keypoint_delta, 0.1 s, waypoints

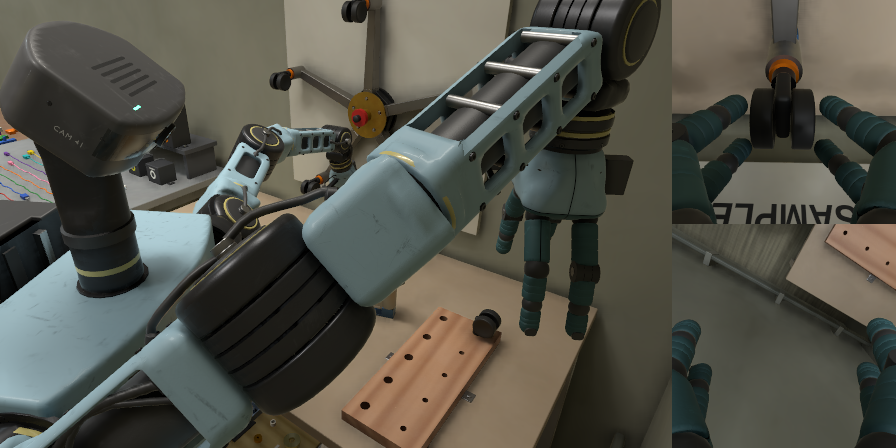R 188 256 374, 0 100 0, 15 0 99, 112, tips 19 -66 131, 19 66 131, -19 66 131, -19 -66 131. L 37 574 1212, 20 95 22, -78 2 63, 49, tips 19 32 130, 19 -33 131, -19 -33 131, -19 32 131. Base. Camera 715, -1 46 89, 100 1 0

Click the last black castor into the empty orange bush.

R499500500501501501501501501 L505471491496500504503500498t500502500i500499500m500499500r500503500 B500500500
